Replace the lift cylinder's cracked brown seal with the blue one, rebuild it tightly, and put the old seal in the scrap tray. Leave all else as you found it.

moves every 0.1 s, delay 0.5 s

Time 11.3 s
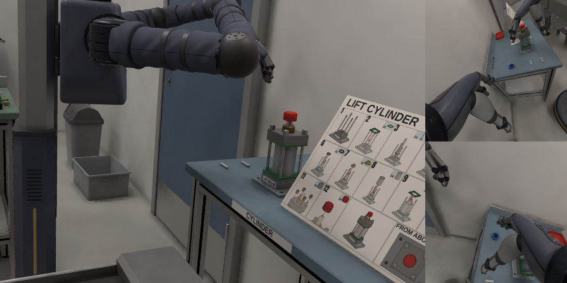C515 R530546601494597525597500524096t515488623i521606624m504606625r487607622l472604602e516525505 L529543669489599487425500566096t515512623i523395624m505394625r488437613l474423609e449517725

Ri498500500m500481499r500489501l500498501
Ri496500500m500456485r500458494l502476507
Ri495500500m502445462r502437467l506446496
Rm502459456r503449447l507439468
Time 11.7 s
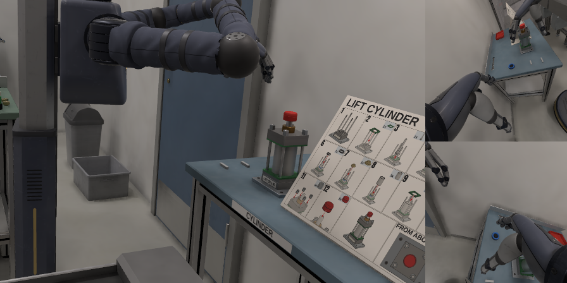C515 R530546601494597525597500524096t515488623i521606624m504606625r487607622l472604602e516525505 L529543669489599487425500566096t515512623i523394624m506394625r490461571l478461563e449517725

Ri498500500m502482469r502477457l505461455
Rl501489465
Rm500499494r500500496l500501484
Rm500500495r500500498l500501494
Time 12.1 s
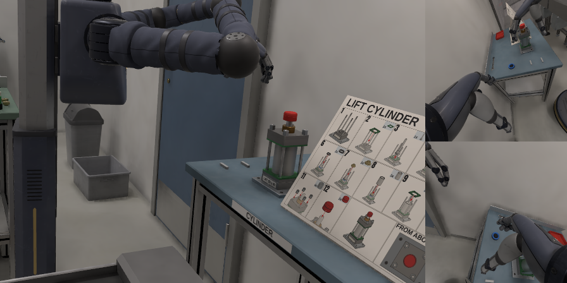C515 R530546601494597525597500524086t515488623i518605624m504572617r487577620l473589608e516525505 L529543669489599487425500566096t515512623i523394624m506394625r490460566l479461560e449517725

Rr500501495l501500497 B500500497
Rr500501496 B500500489
Rr500500498 B500500477
Rr500500499 B500500465
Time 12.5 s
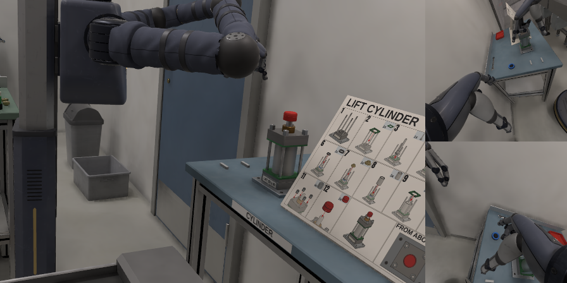C515 R530546601494597525597500524071t515488623i516605624m506543579r490540571l478538564e516525505 L529543669489599487425500566096t515512623i523394624m506394625r490460566l479461560e449517725

B500500455
R500500498 L501500498 B500500446
R500500498 L500500498 B500500438
B500500432
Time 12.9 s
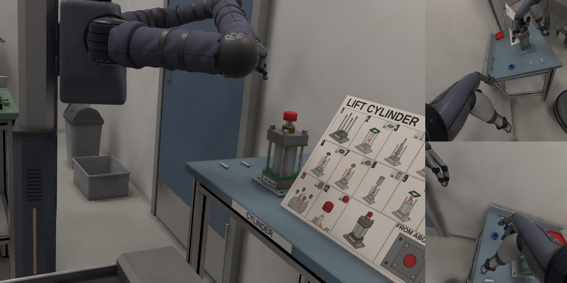C515 R530546598495597525598500522072t515488623i515606624m506544574r490540567l479539560e513525502 L531543667489599488426500568096t515512623i523394624m506394625r490460566l479461560e453517723

B500500427
L500499499 B500500424
B500500422
B500500422
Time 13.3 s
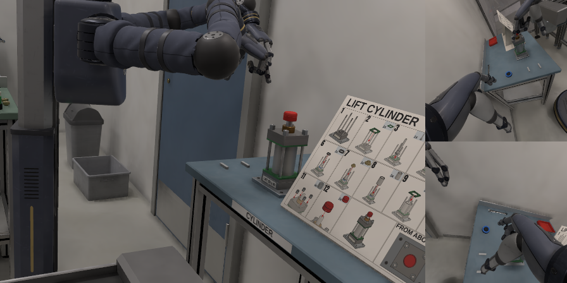C515 R530546581498597526600500507072t515488623i515606624m506544574r490540566l479539560e497525487 L541543648487599489437500578096t515512623i523394624m506394625r490460566l479461560e474517715

R499499500 B500500424
B500500427
B500500432
B500500439
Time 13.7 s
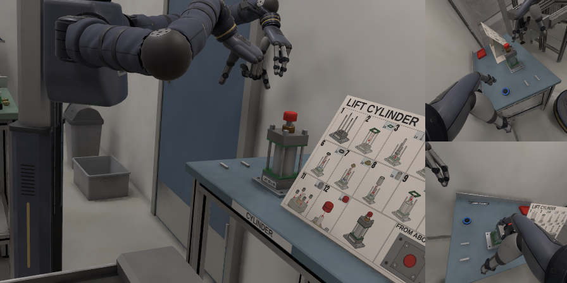C515 R525547557503597526599500488072t515488623i515606624m506544574r490540566l479539560e478525473 L549543622485599492453500588096t515512623i523394624m506394625r490460566l479461560e493517702

R500500501 L500500501 B500500448
B500500457
L500500502 B500500467
B500500478
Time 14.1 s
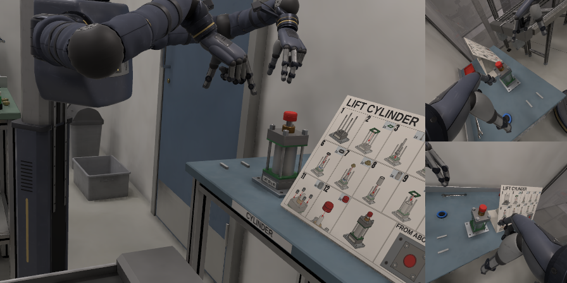C515 R512546529510597524593500463072t515488623i515606624m506544574r490540566l479539560e442525459 L551543585483599497477500597096t515512623i523394624m506394625r490460566l479461560e521517675

R501500501 B500500490
R501500502 L501500502
hold
hold
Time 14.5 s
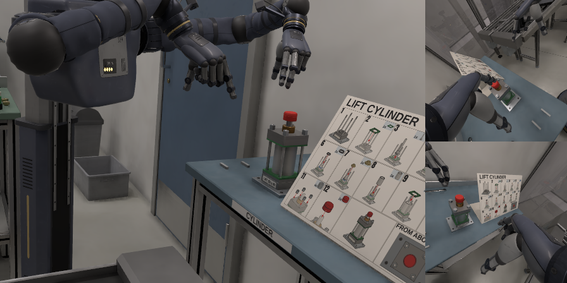C515 R502546516513597523587500450072t515488623i515606624m506544574r490540566l479539560e426525457 L549543566483599499491499600096t515512623i523394624m506394625r490460566l479461560e529517662

hold
hold
L502505492500494498500t500495501i501509501m500506500
L506510483501487495500t500488501i501515501m500512500
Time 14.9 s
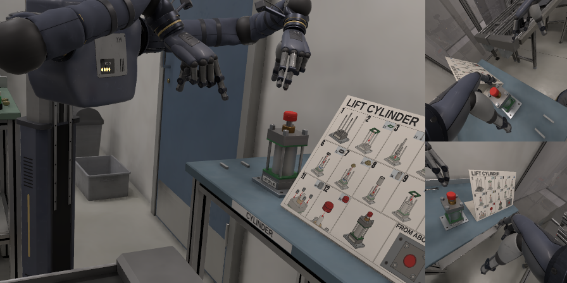C515 R499546512514597522585500447072t515488623i515606624m506544574r490540566l479539560e421525456 L548543561483599500495500600096t515512623i523394624m506394625r490460566l479461560e532517657

L509515475502482493500i500514500m500512500
L510518471502479491500t500487500i500511500m500512500
L508516473501480491500t500487500i500512500m500512500
L506511478500484493500t500486500i500506500m500512500
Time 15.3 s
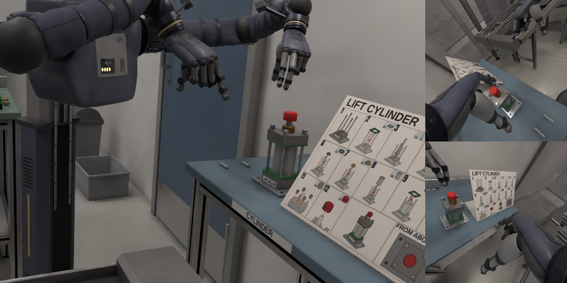C515 R499546513514597522585500447072t515488623i515606624m506544574r490540566l479539560e421525456 L548543560483599499494500600096t515512623i523395624m506394625r490460566l479461560e532517657

L505507487500490496500t500494500i500505500m500510500
L503505494501494498500t500496500i500504500m500505500
Lt500501500i500501500m501500500
L500500499500499499500t500489499i499506500m500505499r500500498l500499499
